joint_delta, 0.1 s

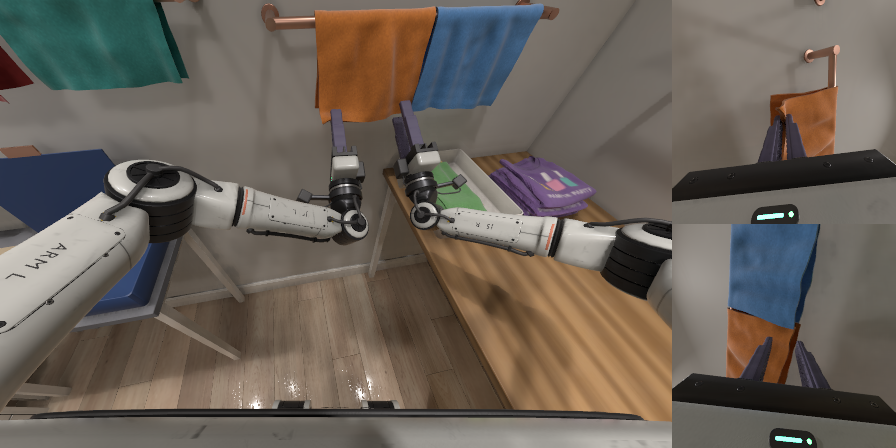R joints 67 35 -97 82 -66 -63 46, 704 -159 1030, 88 16 45, 45 6 -89, 44. L joints 80 1 -116 77 -28 -96 27, 661 1 1041, 91 10 41, -40 -6 91, 8. Torso joints 315. Base. Head 0 50. Camera 147 0 1280, 64 0 -77, 0 -100 0

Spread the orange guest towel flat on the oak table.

R508491506482505515504500 L500500500500500500500499 B500500500
